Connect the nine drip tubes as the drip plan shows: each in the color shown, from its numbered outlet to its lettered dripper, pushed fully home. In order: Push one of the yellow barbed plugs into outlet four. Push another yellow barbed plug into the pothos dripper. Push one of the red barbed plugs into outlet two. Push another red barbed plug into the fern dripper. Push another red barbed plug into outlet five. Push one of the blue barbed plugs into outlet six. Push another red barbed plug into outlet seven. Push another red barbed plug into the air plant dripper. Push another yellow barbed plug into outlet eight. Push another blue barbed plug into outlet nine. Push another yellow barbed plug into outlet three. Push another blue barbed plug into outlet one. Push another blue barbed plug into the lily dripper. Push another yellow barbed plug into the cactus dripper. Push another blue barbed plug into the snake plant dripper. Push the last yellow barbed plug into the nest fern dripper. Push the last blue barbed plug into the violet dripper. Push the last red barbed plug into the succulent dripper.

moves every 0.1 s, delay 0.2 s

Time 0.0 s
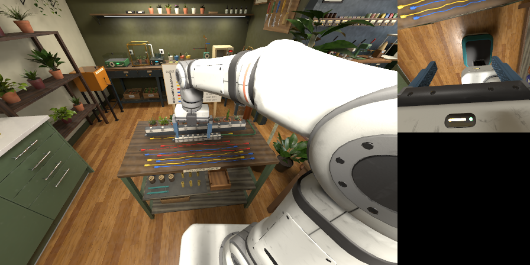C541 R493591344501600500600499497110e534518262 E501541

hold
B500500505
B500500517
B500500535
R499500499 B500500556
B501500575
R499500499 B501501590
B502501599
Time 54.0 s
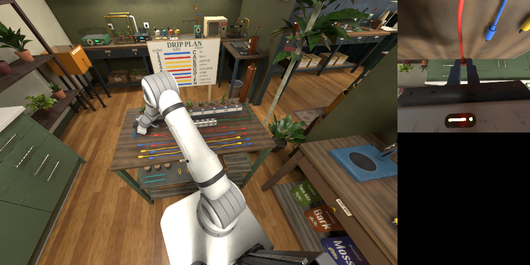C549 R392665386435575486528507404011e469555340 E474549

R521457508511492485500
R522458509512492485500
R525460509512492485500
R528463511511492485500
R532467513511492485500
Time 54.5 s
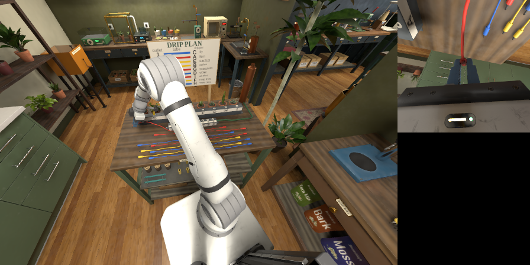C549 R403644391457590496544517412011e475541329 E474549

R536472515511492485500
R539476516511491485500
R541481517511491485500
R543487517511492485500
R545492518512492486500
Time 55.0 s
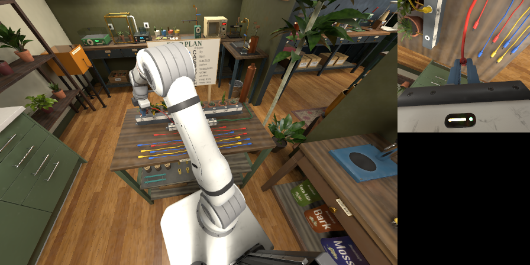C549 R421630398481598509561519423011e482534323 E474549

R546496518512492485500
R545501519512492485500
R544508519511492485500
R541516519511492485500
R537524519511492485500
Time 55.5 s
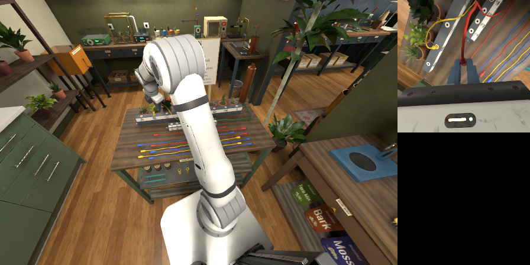C549 R444628408502596528575517436011e487530320 E474549

R531533518512492485500
R524540516512492485500
R516545513511492485500
R510547510511492486500
R506545508510493488500
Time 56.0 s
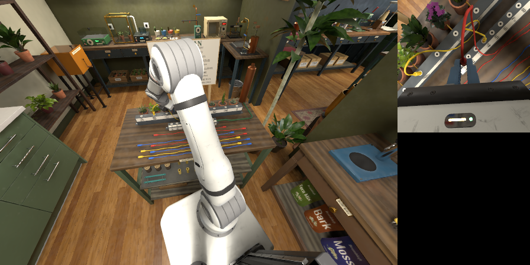C549 R458644416520586548587507450011e484535326 E474549

R502538506507495491500
R500526503504497495500
R500513501
hold
R501500499500500500500
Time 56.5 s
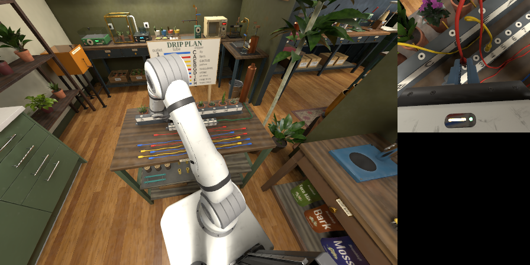C549 R459660419527577558591500458011e477544334 E474549

hold
R500501500
R501506500
R501512500
R501516499
R500515500
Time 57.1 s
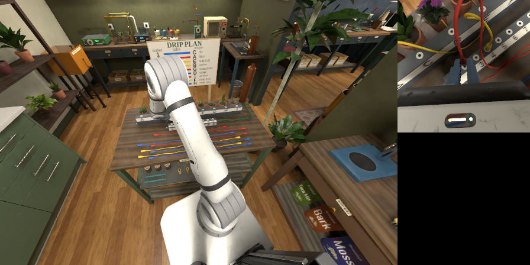C549 R459662419527577558591500458011e476545335 E474549

R500515499
R500513500
R500508500
hold
hold
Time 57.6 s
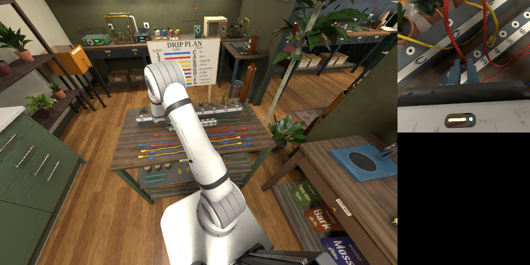C549 R459668419527576559591500458011e474549338 E474549

R501503500
hold
hold
hold
hold
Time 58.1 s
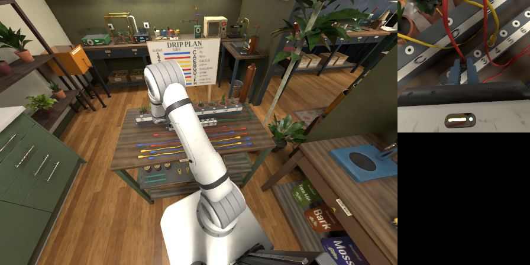C549 R459669419527576559591500458011e474549338 E474549

hold
R501507500
R501512500
R501516500
R501517500
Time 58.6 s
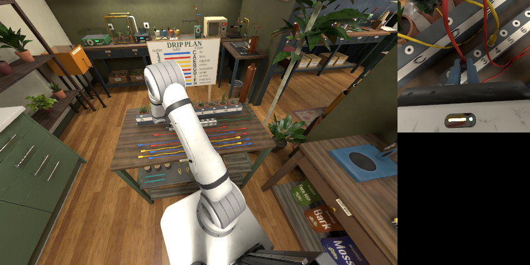C549 R459669419527576559591501458011e473550339 E474549

R501513500
R501512500
R501507500
R501502500
R501501500
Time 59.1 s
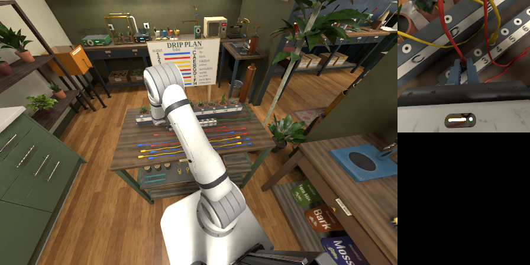C549 R459671419527575560591500458011e473550339 E474549

hold
hold
R501501500499500500510
R501501500500500500509
hold
hold
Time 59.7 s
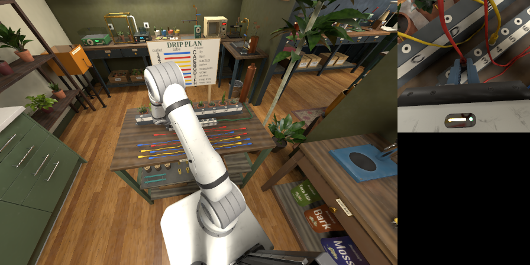C549 R459671419527576559591500458013e473550339 E474549

hold
hold
R498489494
R495478488499500499500
R494469484496496497500
R495469485492491494500
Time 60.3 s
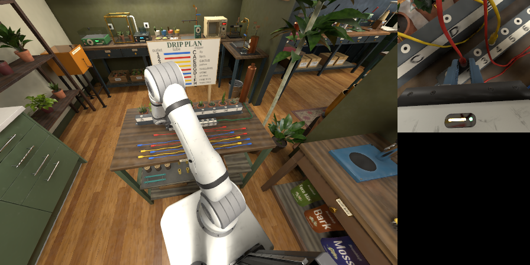C549 R459669417527576559591500458020e474547335 E474549

R499468489489488492500
R503468492488487491500
R507467496488487491500
R509467498488487491500
R512469500488487491500
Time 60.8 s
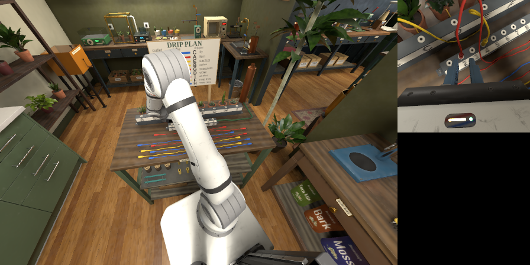C549 R458652412527582551596484475020e480537327 E474549

R516471500488487491500
R521473501488487491500
R524476501488487490500
R527479501489487490500
R529483501488487491500
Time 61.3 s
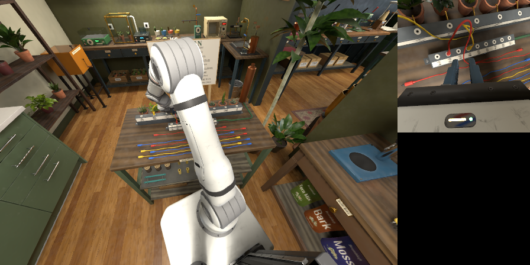C549 R466637411530587540594467502020e488531322 E474549

R532486501488487491500
R533489502488487491500
R533492502489487490500
R533494501489487490500
R534496501489487490500
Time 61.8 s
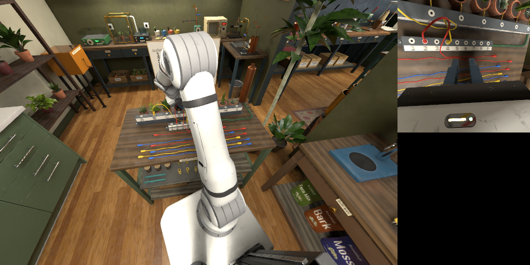C549 R481630412536589529584456531020e494529322 E474549

R534497501488488491500
R534499502488488491500
R534501502488487491500
R534504502489487491500
R533507501489487491500
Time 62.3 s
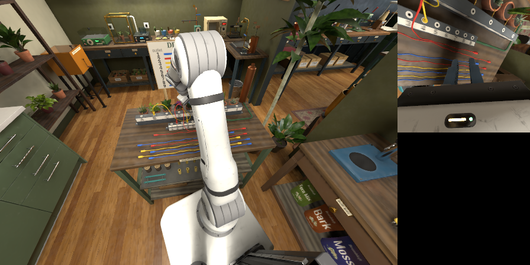C549 R498628413544588519567453558020e499530325 E474549

R532510501489487490500
R531513502489487490500
R529517502489487491500
R527520501488488491500
R524523501488488491500
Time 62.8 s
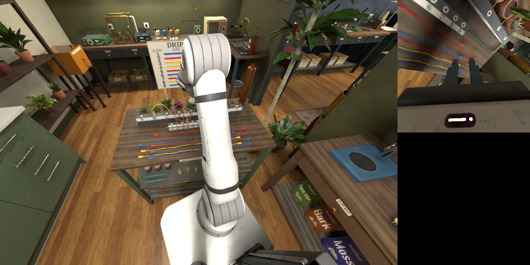C549 R515633413554583513544459580020e502533331 E474549

R521525501489487491500
R519528501489487491500
R516529500489487490500
R513531501488487490500
R511531501488487491500
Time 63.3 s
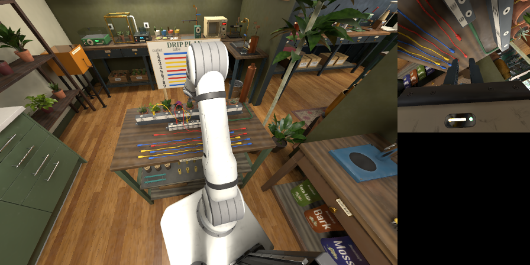C549 R526646414564576510519472594020e502540340 E474549

R510532501489487491500
R508532500489487491500
R506532500489487491500
R506529500490489492500
R505518500494493495500
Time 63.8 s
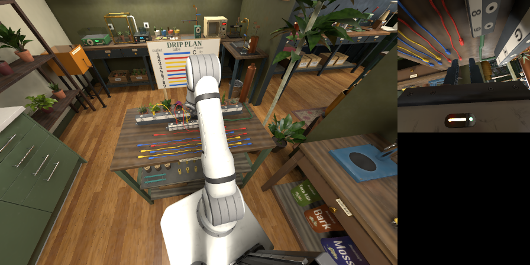C549 R531662414573567511493492599020e500551351 E474549

hold
hold
hold
hold
R510503502
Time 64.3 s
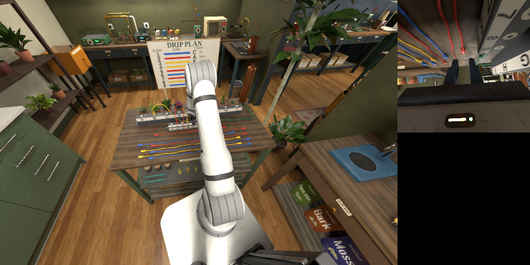C549 R533668414576564512484500599020e499555354 E474549

R522507503500501500500
R531512504500502500500
R531515504500502500500
R523518503
R514520502500501500500
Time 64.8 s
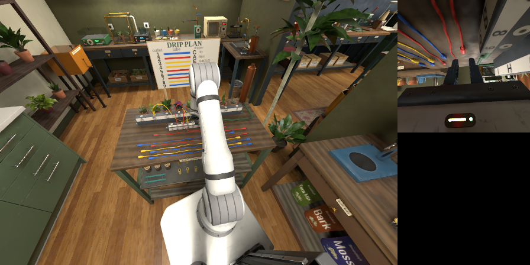C549 R542672415576564511486500599020e505558357 E474549

R506518501
R501513500
R499506500
hold
hold
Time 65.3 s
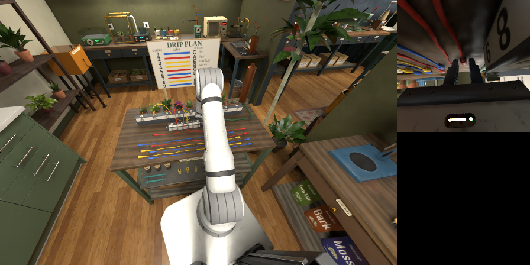C549 R547680416576564510487500599020e507563361 E474549

R500502500500500501480
hold
hold
hold
hold
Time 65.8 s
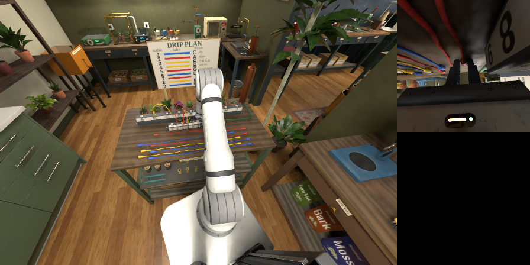C549 R547680416576564510487500599012e507563361 E474549

hold
R499495501500500501500
R499483501500500502500
R496468500501501505500
R490456499501502509500
R483450500501503512500
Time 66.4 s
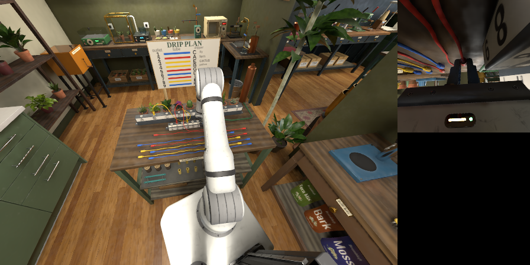C549 R547676416575565510488500599011e508558357 E474549

R477450501501503514500
R473451501501503514500
R471452501501503514500
R468454501501503514500
R464458501501503514500
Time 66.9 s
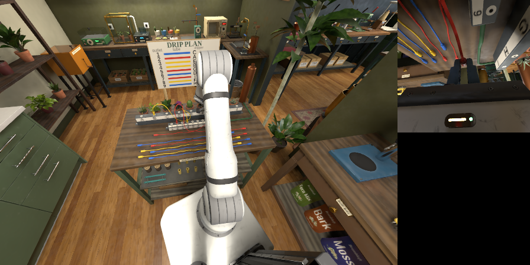C549 R536651416560580508493495600011e508540341 E474549

R458463501501504514500
R453469502501504514500
R450476502501503514500
R448482501501503514500
R446487501501503514500
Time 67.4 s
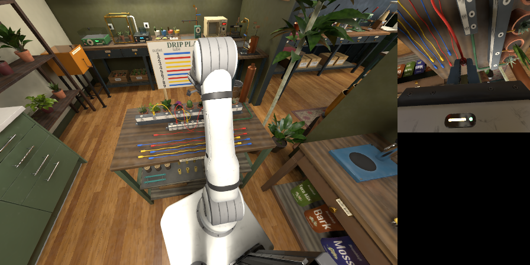C549 R516632417540592507500492600011e505533332 E474549

R444492502501503514500
R444496503501503514500
R443499503501503514500
R443500502501503514500
R444501501501503514500
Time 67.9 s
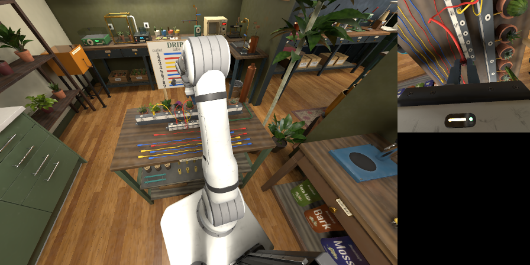C549 R488627419517598508508490599011e500533331 E474549

R444501502501503514500
R444501502501503514500
R443501502501503514500
R443501502501503514500
R444501502502504514500
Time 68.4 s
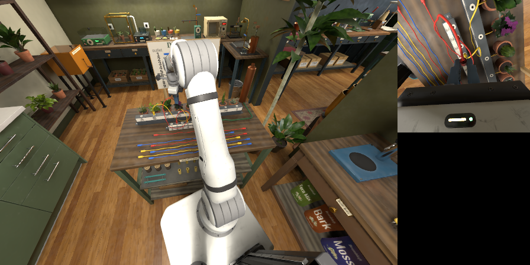C549 R459627420494599510515491598011e493536332 E474549

R444501502502504515500
R444501502501503515500
R444501503501503514500
R443504503501503514500
R444508503502503514500
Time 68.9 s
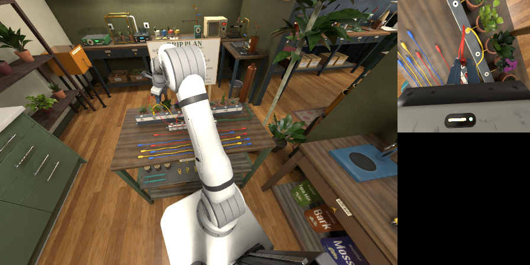C549 R431627421471595513523493597011e485540335 E474549

R446514505502503514500
R450522507502504514500
R458532509501504514500
R469540510501503513500
R481541510501502511500
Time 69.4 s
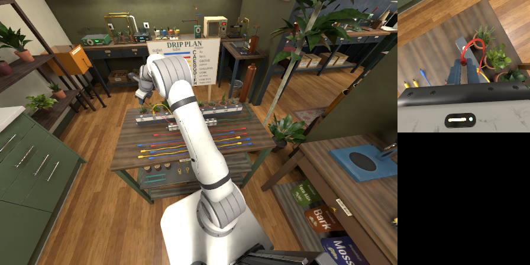C549 R403633424451585518529497596011e476549340 E474549

R491537508501502508500
R497526506501502505500
R500513502
hold
hold
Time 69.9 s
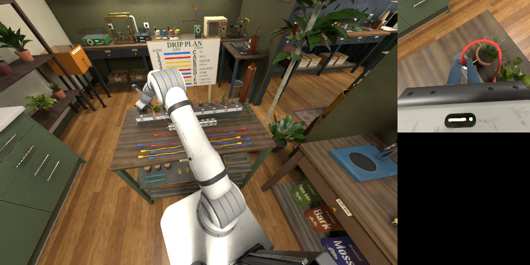C549 R396650428439576521533500594011e473558346 E474549

hold
R500505501
R500510501
R501513501
R501512501
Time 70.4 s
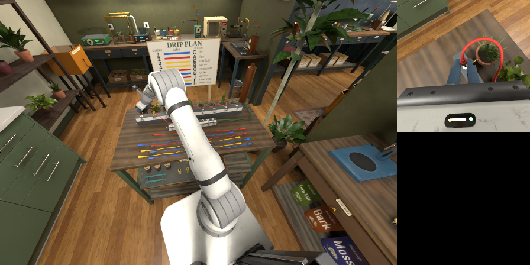C549 R396651428439577521533500594011e473559347 E474549

R501511501
R500512500
R500512500
R500510499
R500505500
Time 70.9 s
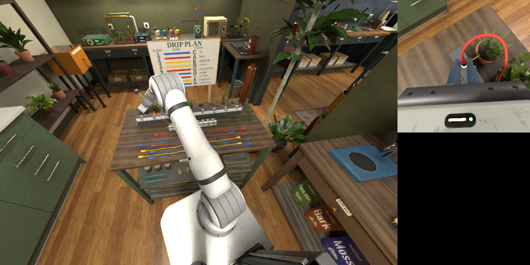C549 R396658428439577521533500594011e472562348 E474549

hold
hold
R501509500
R501514500
R500517500
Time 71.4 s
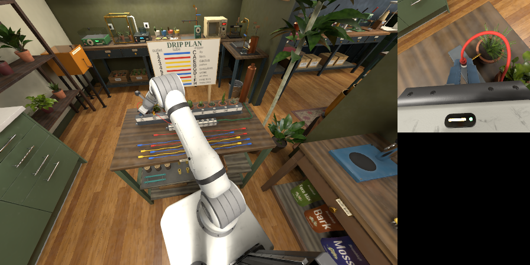C549 R396659428439576521533500594011e471563349 E474549

R500518500
R500518500
R501513500
R501508500
R501503500
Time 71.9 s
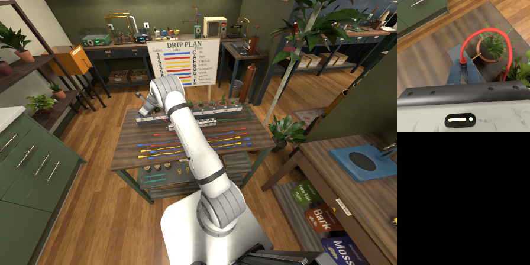C549 R396662429438575522533500594011e471564350 E474549

R501502500
hold
hold
R502502500500500499510
R502502500500500499508
hold
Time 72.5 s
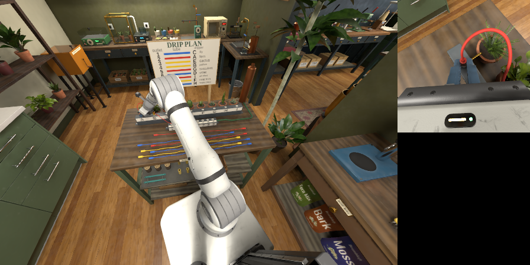C549 R396661428439576521533500594011e471564349 E474549

hold
hold
hold
hold
hold
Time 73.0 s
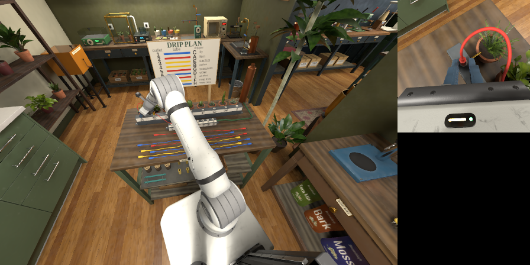C549 R396662428439576521533500594019e471564349 E474549

R506490497
R512480495499500499500
R515473495495504500500
R514476495490509501500
R510478496487513501500
R508479496486514501500
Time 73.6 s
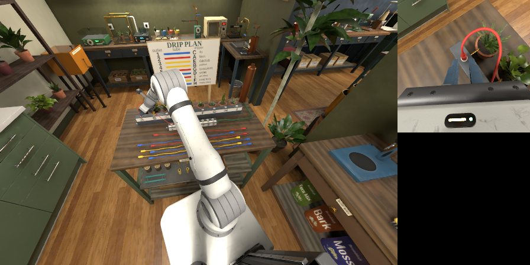C549 R401653426440577520538506592019e475557346 E474549

R507478496485514501500
R507479496485513501500
R506478496486513501500
R505478496486514501500
R506478495486514501500
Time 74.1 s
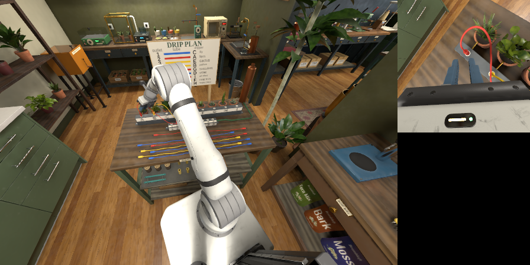C549 R405642424443581514559528576019e478552343 E474549

R507480494485513501500
R509482492485513501500
R512484491486514501500
R514487489486514501500
R515489487486514501500
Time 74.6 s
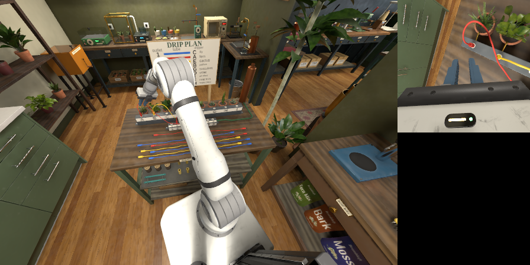C549 R409633421444582508574546550019e482547340 E474549

R516493487486513501500
R517494487485513501500
R518496487485513501500
R518498486486514501500
R517500486486514501500
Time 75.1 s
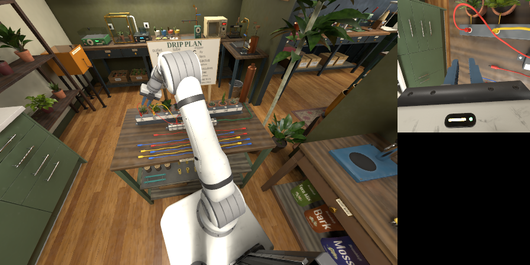C549 R417629414443582501581556518019e487542337 E474549

R518501486486514501500
R517504487485513502500
R516508488486513502500
R514512490486514501500
R512515490486514501500
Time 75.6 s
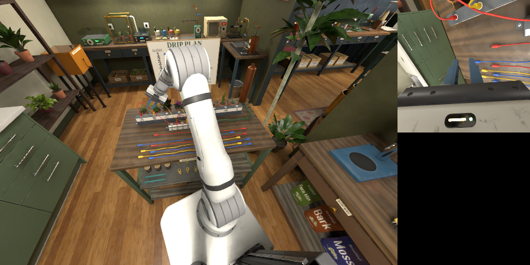C549 R426630408440580495579559484019e491538335 E474549

R511517491485513501500
R510519493485513501500
R508519495486513501500
R507520495486514501500
R506521495486514501500
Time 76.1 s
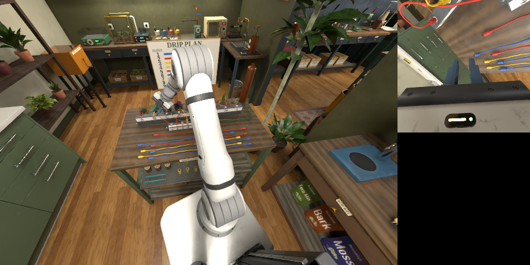C549 R431639404437577490570552451019e493540337 E474549

R506521496486514501500
R504521497486513501500
R504522497486513501500
R504522497486514501500
R503522498486514501500
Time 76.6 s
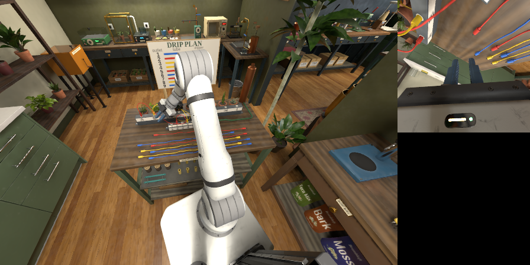C549 R434650402432573487554537425019e494544343 E474549

R503521499486514501500
R502522499485514501500
R502522498486514501500
R502522498486514501500
R503522499486514501500
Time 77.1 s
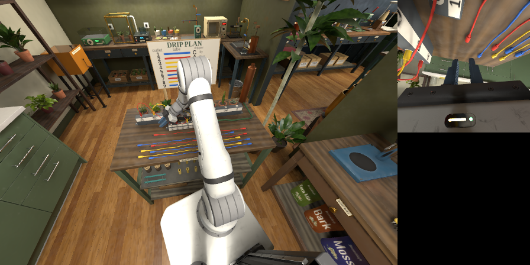C549 R435661401428568487533516407019e494551349 E474549

R503520499487513501500
R502513499492508501500
R500504499497503501500
R500500500
hold
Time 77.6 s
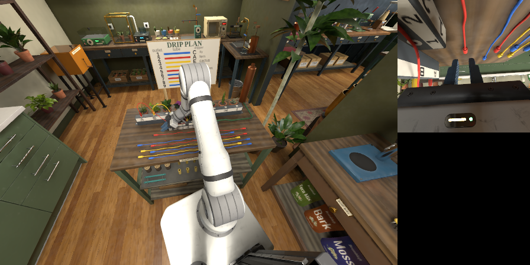C549 R436669400424564488516500401019e494556353 E474549

hold
R490503497
R479507494
R471512492
R471515493500501500500
R479518495500501500500
